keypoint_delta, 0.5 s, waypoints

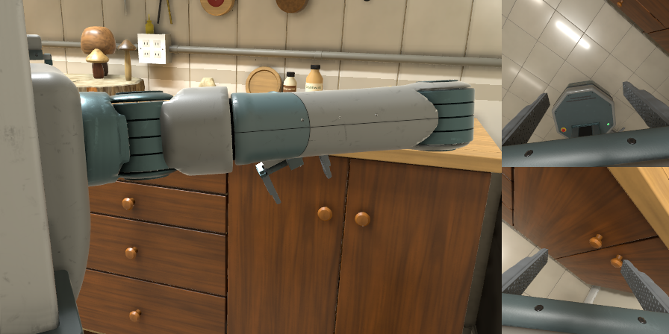R 133 374 1067, 32 78 54, 88 -45 13, 128. L -482 196 937, 0 100 0, 89 0 45, 128. Camera 1189, 1 30 96, 100 -2 0

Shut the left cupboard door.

done
